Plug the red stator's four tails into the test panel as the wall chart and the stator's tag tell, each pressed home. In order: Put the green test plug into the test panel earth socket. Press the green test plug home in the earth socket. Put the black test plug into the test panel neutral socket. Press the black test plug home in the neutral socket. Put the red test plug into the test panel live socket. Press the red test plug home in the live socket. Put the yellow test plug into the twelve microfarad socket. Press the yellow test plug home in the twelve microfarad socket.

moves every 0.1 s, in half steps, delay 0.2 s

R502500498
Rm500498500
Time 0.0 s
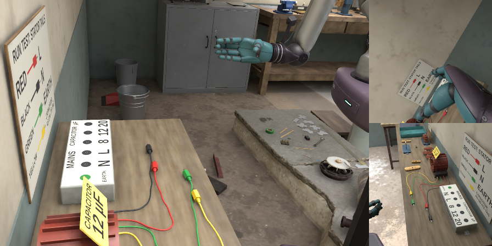C526 R541554495442490419418502558096t515488623i521606624m504606625r487607622l472604602e617478523

Ri498500500m500481499r500489501l500498501
Ri496500500m500456485r500458494l502476507
Ri495500500m502445462r502437467l506446496
Rm502460457r503450448l507440468
Ri498500500m502483470l505463455
Rl501490465
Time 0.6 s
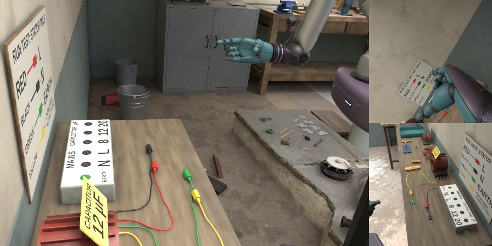C526 R541554495442490419418502558075t515488623i517605624m505552599r489549602l476561605e617478524

Rm500499494l500500486
Rt500501500i500499500m500500495r500501495l500501494
R492502494504500500500t500512501i500489501
R480508486512498498500t500515501i500487501
R464516473522496496500t500515501i500485501
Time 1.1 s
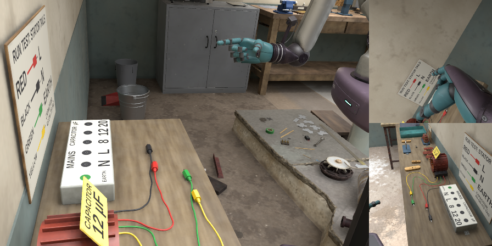C526 R541554495442490419418502558069t515489623i515604624m506543575r490540568l478539561e617478523

R453524461532496496500t500513500i500486500
R447530449540494495500t500514500i500487500
R445536441546494493500t500513500i500488500
R447540433550494493500t500511500i500488500
R453540429550494493500t500509500i500489500
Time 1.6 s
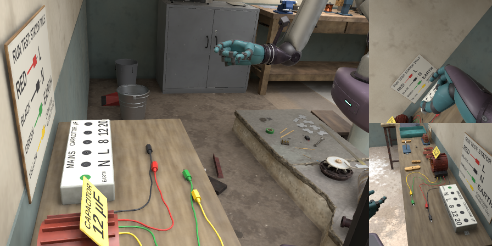C526 R533559488445506417417493555034t515513624i515580625m506543574r490540566l479539560e611478522

R459540427550494493500t500508500i500495500
R463540425550492493500t500502500i500497500
R469542426550492493500i499500500
R471542426550492493500t500504499i500494499r500500499l500500499
R475540428550494493500t500501500i500499500l501500500
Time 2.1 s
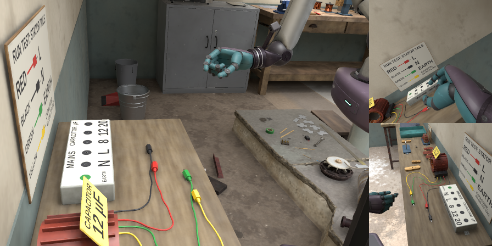C526 R523569473450540423413478544017t515524625i515569625m506543574r490540566l479539560e597475514

R479540428550494493500t500507499i500494499m500500499l500500499
R481540428552494493500t500500501i500502500m500501500r500500501l500500501
R483540430552494493500t500499500m500500501
R485540432550492493500m500500501
R487540434550492493500t500499500
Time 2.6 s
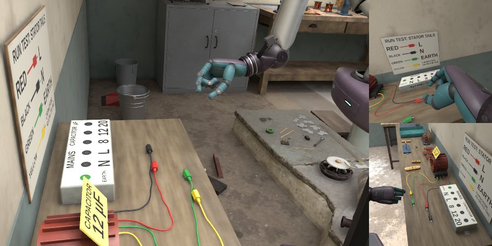C526 R518578460456565438410470532012t515527624i516566625m506544574r490540566l479539559e587473505

R489540436550492493500i499500500
R491540436550494493500
R491540438550494493500
R493538440552494493500
R493538444552494493500
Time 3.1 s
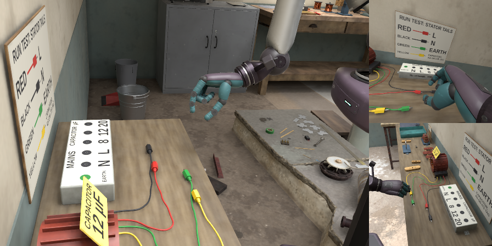C526 R515587447462584462407465516015t515526624i515568625m506543574r490540567l479539560e574471488

R495538446550492495500
R495540448550492493500
R495540450550494493500
R495540450550494493500
R497540454550494493500
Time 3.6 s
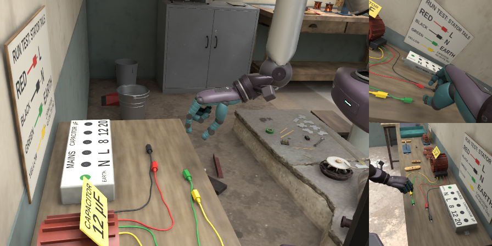C526 R514596437467594493406467499015t515526624i515568625m506543574r490540567l479539560e566471465

R499540458550494493500
R499540462550492495500
R499540464550492495500e492540398
R498542468550492493500e493544404
R498542472550494493500e495548408
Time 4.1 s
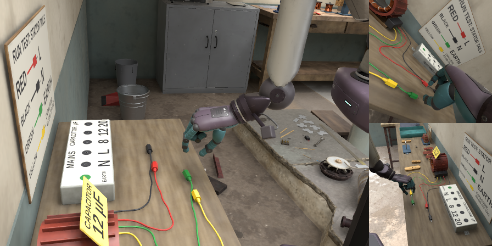C526 R513605429471593525405475484015t515526624i515568625m506543574r490540567l479539560e562476441

R498542478550494493500
R500540482548494495500
R500536488546494495500
R500530494538494495500
R500522500528496496500
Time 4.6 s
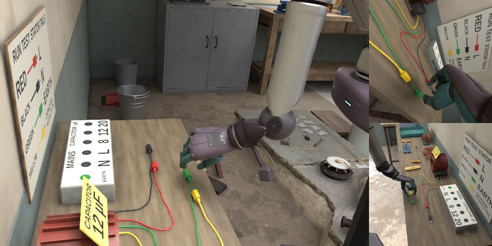C526 R512613425473580554405487472015t515526624i515568625m506543574r490540567l479539560e561486423

R500514502518498498500
hold
hold
hold
hold
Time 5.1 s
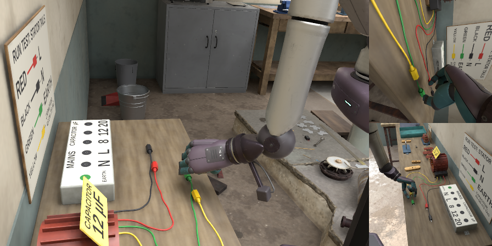C526 R512617425474570566405494469015t515526624i515568625m506543574r490540567l479539560e561493414

hold
hold
R504498502
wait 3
R496510518500498500500
R492522532500496500500
R489532538
R492534532t500505500i500496500
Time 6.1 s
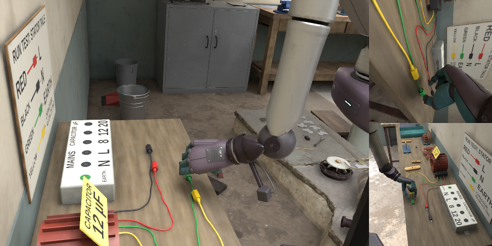C526 R512617425473570566405494468015t515526624i515568625m506543574r490540567l479539560e561493415

R494528522
R496522516t500505500i500496500
R498512510t500505500i500496500
Ri500496500
Rt503505500i501496500
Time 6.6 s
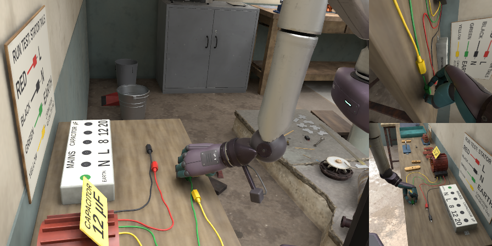C526 R510623431472570566406494467008t513530624i515564625m506543574r490540567l479539560e558498416

Rt503501500i500495500
Rt504506499i501496499r500500499l500500499
Rt504513496i502489496m500500497r500500497l500500497
Rt505520493i503484493l501500497
Ri503483493m500500497r500500497
Rt504518494i503482494m500500497r500500497l501501498
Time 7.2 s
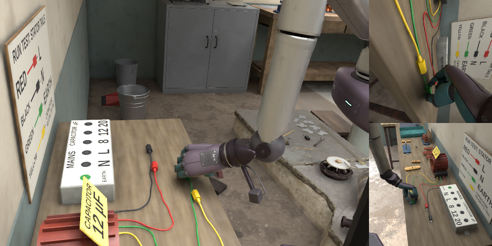C526 R509623431472570565406493467003t512534624i515561625m506544573r490540565l478539558e557499416

Rm500500497r500500497l501500498
R504498504m500500497r500500497l500500498
R504488504m500500497r500500497l500500498
R504472504496500502500
R502454504492502508500t504516495i503485495m500500497r500501497l500501498
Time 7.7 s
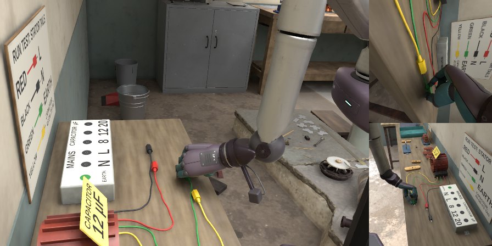C526 R509623431472570565406493467003t512534624i515561625m506544569r490540561l479540555e557499416

R496442502484502516500t502510497i501491497m500500497l500501498
R492440502474504522500t502508498i501493498m500500497l500501498
R484442502468506525500t501508498m500501498r499501499
R478444500462508527500l500501499
R472448500460510525500m500501499r499501499
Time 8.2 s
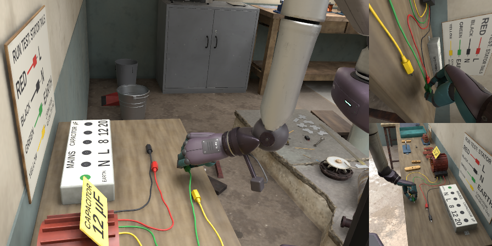C526 R509615432468573560406485469003t514534624i516561625m506544564r491541557l479541552e559492419

R466452497458512525500
R462456497456512521500
R458460497456514519500t500509497r500502500
R454464497456514517500
R452466495456516515500
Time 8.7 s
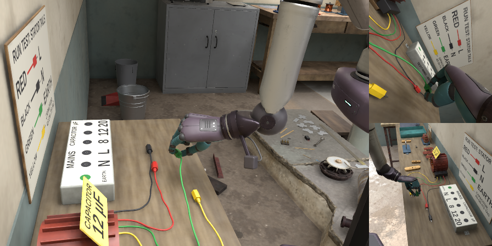C526 R501605430458582539410460485004t514533625i516561625m507545563r490542556l478542551e559485429

R452472493454518515500
R450474493454518513500
R448478493454520511500
R446480493456520509500
R446484491454520509500
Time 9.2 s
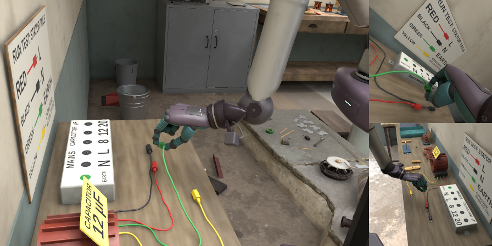C526 R491599428452586517414450511004t513533624i516561625m507545563r490543556l478542551e557484437

R446488489454520509500
R446492489454518509500
R446494489454518507500
R446496489454516505500
R446498487452516503500e481524542
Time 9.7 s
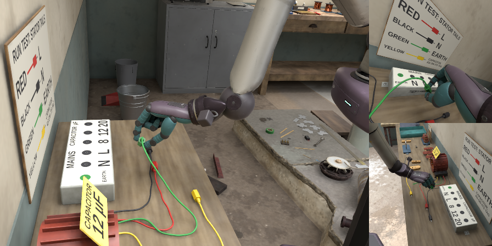C526 R480597425448586498420452536004t513533624i516561625m507545563r490543556l478542551e555485442

R448502485452514501500e479528544
R448506485450514499500
R450508485450512497500
R456512485450510493500
R464512487454508491500t501510497i501490496
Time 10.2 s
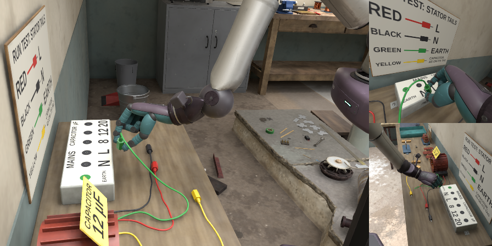C526 R468597420446580474426469560004t513534624i516561625m507545563r490543556l478542551e550492452

R472512488456506489500t501508498i501492497r500500499
R478510490464504489500
R484508492472504492500
R490506496482502494500t501509498
hold
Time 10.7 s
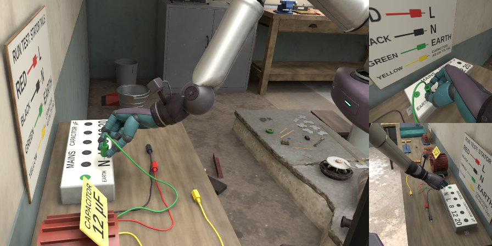C526 R461600417448573455428492569004t512533624i516560625m507545563r490543556l478542551e548496458

hold
hold
hold
R490498490
R478496480
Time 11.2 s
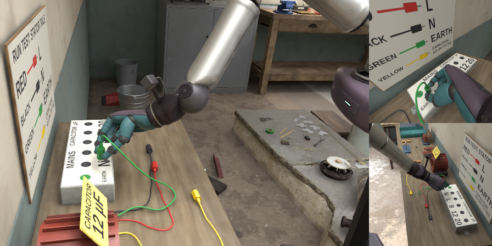C526 R460600416450571450429500570004t512533625i516560625m507545563r490543556l478542551e547497460

R468498470
R469500468
R472504474
R480506480
R488504490
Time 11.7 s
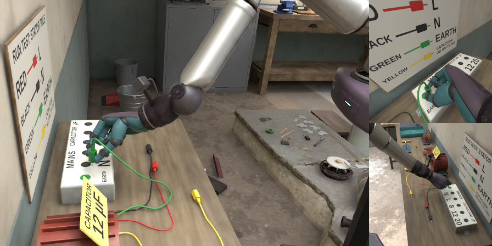C526 R455600411450571450429500570004t512533625i516560625m507545563r490543556l478542551e546499456

hold
hold
hold
R504506500
R504516500
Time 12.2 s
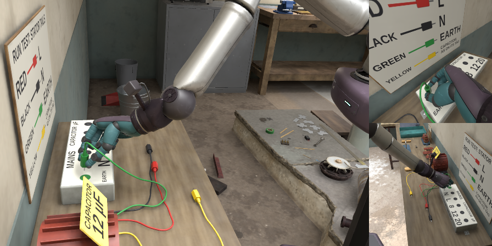C526 R453602409450571450429500570004t512533625i516560625m507545563r490543556l478542551e546502453

R504520500
R504520500
R502516502
R502516502
hold
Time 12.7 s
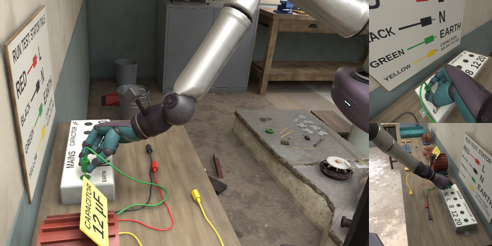C526 R453605408450571450429500570004t512533625i516560625m507545563r490543556l478542551e545505453

hold
hold
R500504502t501510497
R500510502t501511497i501492498
R502512502
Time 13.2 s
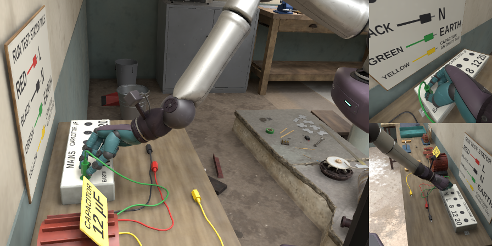C526 R453607409450570450429500570004t512533625i516560625m507545563r490543556l478542551e544506453

R502514502t501513496i502489497
Rt500515495i502487496
Rt500517494i502484495
Rt501519493i503482493
Rt501521492i504480492
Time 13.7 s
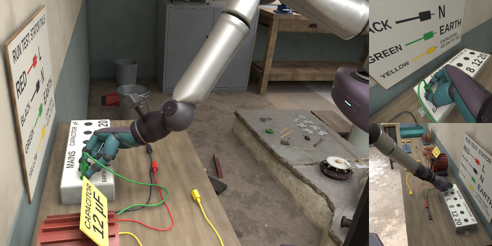C526 R453608409450570450429499570003t514534624i516560625m507545563r490543556l478542551e544507453

R504504500t501522491i504479491
hold
Rt500514495i499486494
R500496502t500503499i498496498
R498494502t500498500i499501500
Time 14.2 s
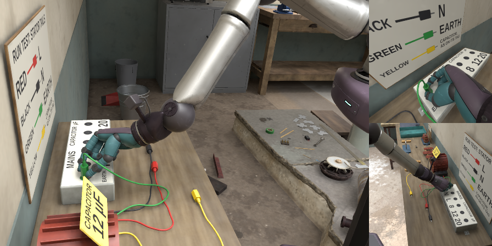C526 R453609408450571450429500570002t514535624i521559625m507545563r490543556l478542551e544507453

R498492502t500496500i500503500
R500488502i500503500
R500480502
R502472502i499500500
R502468502t501499500i498500500m500499504r500498504l500499503
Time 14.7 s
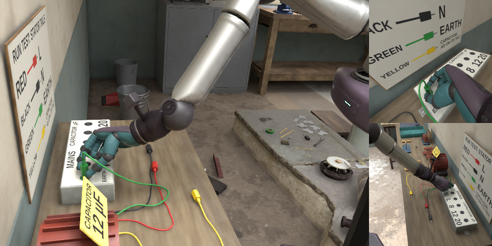C526 R452608409450571450429500570008t514531624i519563625m507545563r490543556l478542551e544507453

R502470502t501504500i496499500m500498512r500497510l501497509
R502478502i497498500
Ri499497500
Rt500504500i500496500
R502498502i500496500
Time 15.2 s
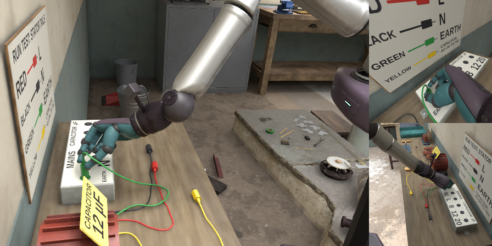C526 R452602409450571450429500570003t515534624i515561625m507543574r490540565l479539559e545502453

R502500502t500503500i500496500
R502504502t500503500i500496500
R504508500t500504500i500496500
R506512500t500502499i500498499
R508516500t500507497i501493497m500500498r500500498l500500498
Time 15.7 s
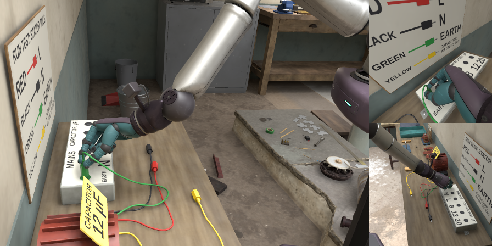C526 R452603409450570450429499570000t515537624i516557626m507543575r490540566l479539560e545503453

R508522500t500512495i502488495m500500497r500500497
R508526498500500498500t499513495i502487495m500500497l501500497
R508528498t500512496m500500497r500500497l501501497
R508528498m500500497r500500497
R506520498m500500497l500500498
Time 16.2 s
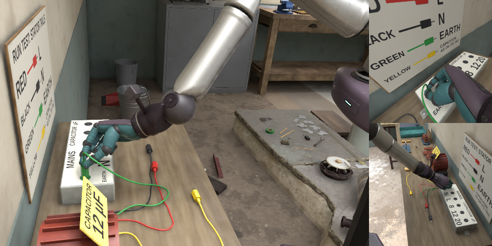C526 R453604409449570450429499570000t517538623i516555625m507543571r490540562l479539556e545504453

R506512500m500500497r500501497l500500498
R504506500
R504504500m500500497r500501497l500501498
hold
Rm500500497r500501498l500501498
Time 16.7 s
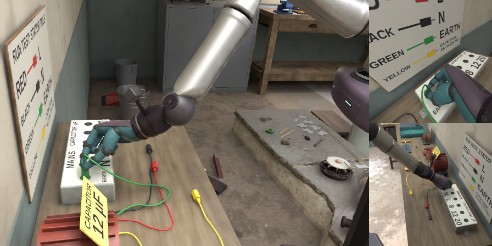C526 R452604409449570450429499570000t517538624i516554624m507543567r490541559l479540554e545505453

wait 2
R502498500t500512496i502490496m500501499r500501499
R502492502t499505498i501497498m500500502r500500502l500500501
R508488508t498494500i499507500m500500507r500499504l501499505
R516482516t499489501i499512501m500499506r500499506l500499504
R528476528t499488501i498512501r500499504l501499506
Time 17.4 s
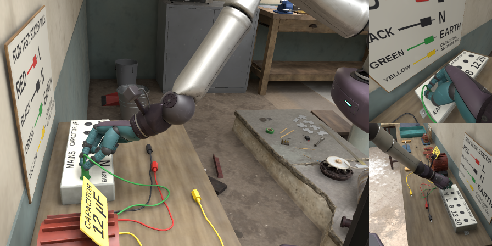C526 R452604409450571450429500570000t516538624i517555625m507544564r490542557l478541552e545504453

R537472537t500492501i499507501m499500502
R543470543506500502500t500497500m499500502r500500502l501499503
R547468547514498506500m500500502r500500502
R547470547526498510500m500500502r500500502l500500501
R549474549534496513500m500500502r500500502
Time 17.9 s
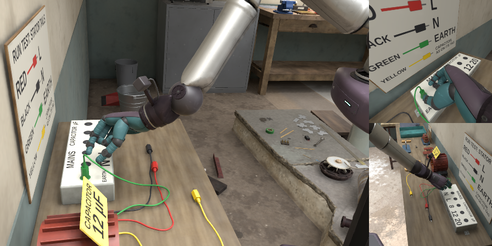C526 R458599415450571451429498570015t515526625i515568626m506543572r490541563l479539559e548496458

R547480547542496511500
R545486549546494509500
R543492549548494507500
R543498549550492505500
R541502549550490503500e506490478
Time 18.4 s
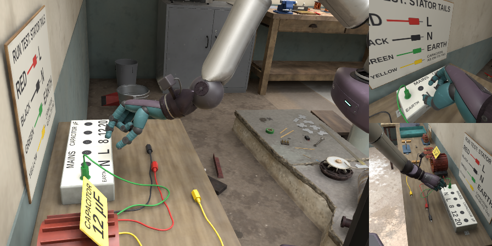C526 R467596424446577466428478566015t515526624i515568626m506543574r490541566l479539560e551489456

R537506547550488499500
R535510545548488497500
R533512543548486495500
R531516540548484493500
R527518540548484493500
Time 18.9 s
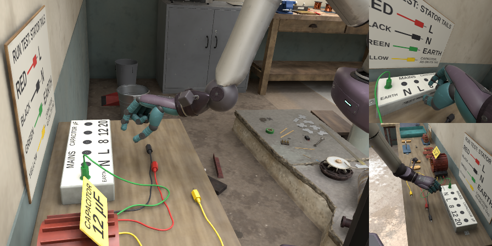C526 R474596434446584491424456549015t515526624i515568626m506543574r490541566l479539560e553487451

R525520536546484491500
R523522534546484489500
R523526532546484489500
R522528530546484487500
R518528528546486487500
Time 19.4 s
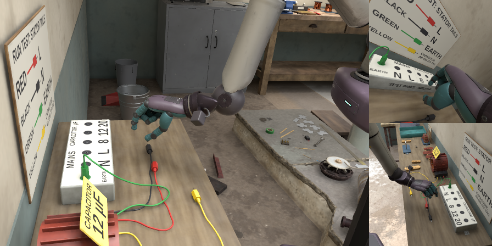C526 R480600443450586514417449523015t515526624i515568626m506543574r490541566l479539560e553487446

R514528526546486485500
R512528524544488483500
R510530522544488479500
R508530518544490477500
R508530516542492475500
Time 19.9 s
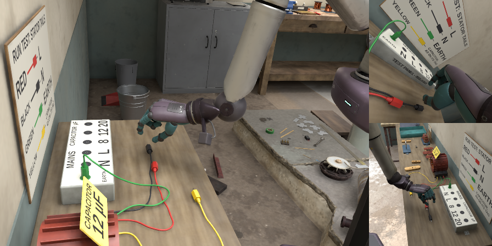C526 R483607449456582536411454498015t515526624i515568626m506543574r490541566l479539560e552491439

R504530512540494473500
R502528510538494471500
R500526508536496469500
R500522508530496470500
R500518504522498476500
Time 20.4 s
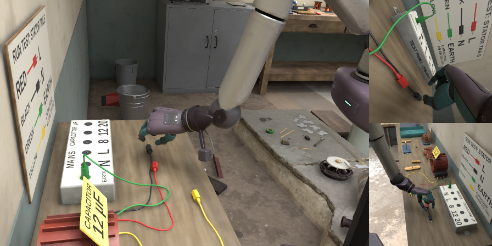C526 R484613453468575558405474481015t515526624i515568626m506543574r490541566l479539560e553495430

R500512504516498482500
hold
R502502502504500494500
hold
hold
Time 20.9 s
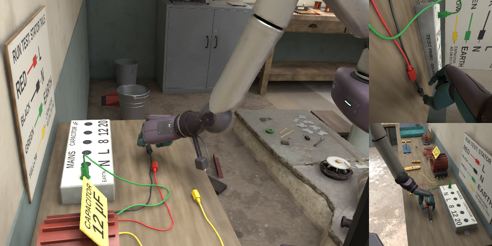C526 R484616455478569569403493477015t515526624i515568626m506543574r490541566l479539560e553498425

hold
hold
R496510516
R492522530
R491532538
R493534534t500505500i500494500
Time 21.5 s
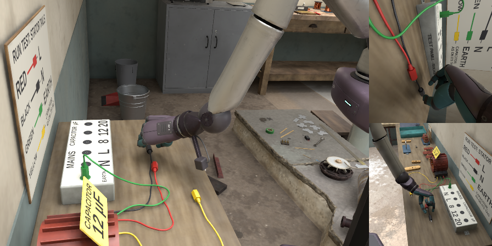C526 R484617455479569570403494477015t515526624i515568626m506543574r490541566l479539560e552499425

R496528524
R498522516t500505500i501494500
Rt500504500i501494500
R502508506t501504500i501494500
Rt502502500i500497499
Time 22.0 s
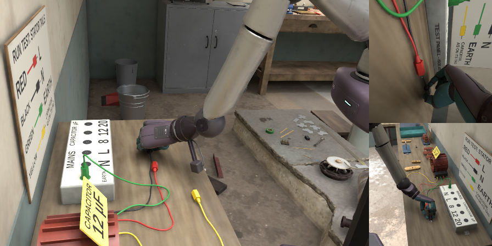C526 R482623461479569570403494477008t514530624i515563626m506543574r490541566l479539560e550504428

Rt503507498i501492497l500500499
Rt503514496i502486495m500500497r500500497l500500497
Rt504519494i503481493l501500497
Rm500500497r500500497
Ri503481493m500500497r500500497l501501497
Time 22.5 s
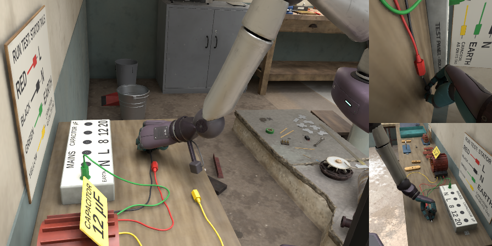C526 R482623461479568570403494477004t513532624i516560625m506543573r490541565l479539559e549504428

Rt504518494m500500497
Rm500500497r499500497l500500498
R506498502m500500497r499500497l500500498
R506488502
R504472502498502502500m500500497r500501498l500501498
R502454500492502510500t504516495i503484494m500500497r500501498l500501498
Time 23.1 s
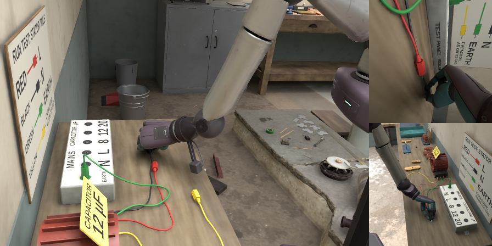C526 R482623461479569570403494477003t513533624i516559625m506544567r490540558l479540553e550504428

R500444498486502518500t502510497i502490497
R498442494478502524500t500509498i501492498m500501498r500501499l500501499e509452536
R494444490470504528500
R490444488466506531500r500502499
R486448484462508531500t500509497
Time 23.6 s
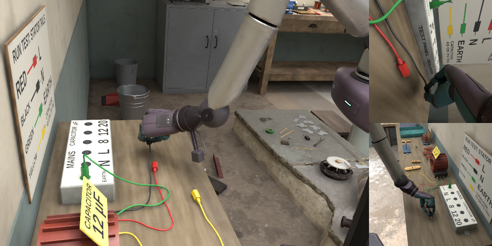C526 R482614460473572564404483479005t515532624i516559626m507544563r490542556l478541551e551498430

R484450482460508529500
R482454478460510525500
R478458474458510523500
R476460472458512521500
R474464472456514519500
